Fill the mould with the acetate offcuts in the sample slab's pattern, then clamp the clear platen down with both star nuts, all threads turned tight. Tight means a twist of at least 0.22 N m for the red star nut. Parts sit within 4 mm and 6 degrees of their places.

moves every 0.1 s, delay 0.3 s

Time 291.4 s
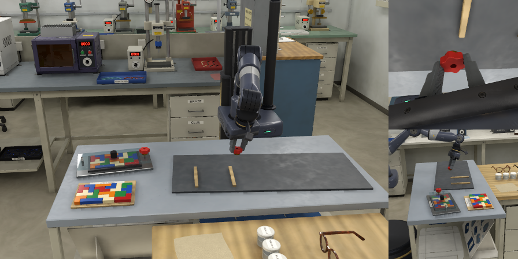C522 R534657586481593530417501445034e552580651

R433499510499450501500
R435498510499451501500
R439498510499453501500
R447499508499459501500
R461499506499470501500
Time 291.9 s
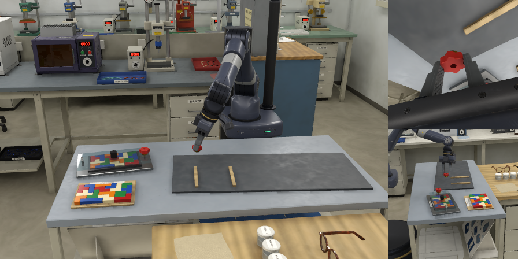C522 R497657591465593502495500400034e540568665

R475499504500480501500
R489498502500490501500
R496499501
R500499501500499500500
hold
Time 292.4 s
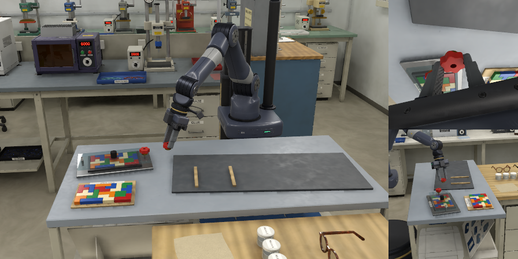C522 R475657594469593482550500414034e531566671

hold
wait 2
R501500500
R502500500
hold
hold
